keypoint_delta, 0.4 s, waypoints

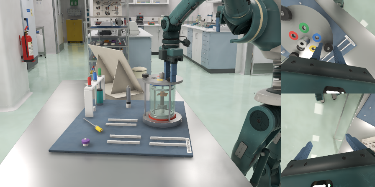R 463 96 1620, 0 100 0, -86 0 -51, 110. L 115 256 1126, 0 100 0, 40 0 -92, 37. Base. Camera 474, 0 27 96, 100 0 0

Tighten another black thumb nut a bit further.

L502500499528500535466499467 B500500500
